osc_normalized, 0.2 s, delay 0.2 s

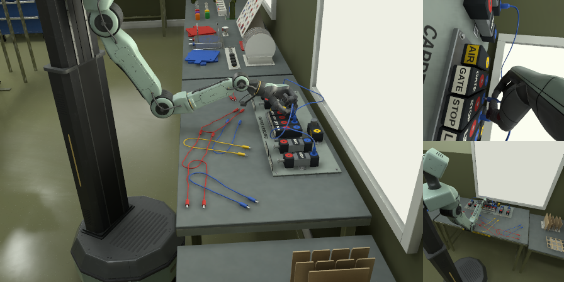R 738 324 80, 81 -23 -54, 32 94 8, 0, tips 23 43 128, 25 67 131, 8 53 76, -14 51 68. Base. Camera 1179 -1266 906, -40 76 -51, 89 45 -4

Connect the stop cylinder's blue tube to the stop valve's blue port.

[-0.007, -0.011, -0.082, 0.052, -0.021, 0.000, 1.00, 0.000, 0.000, 0.000, 0.000, 0.000, 0.000, 0.000, 0.007, -0.007, 0.000, 0.000, 0.000, 0.000, 0.000, 0.000]
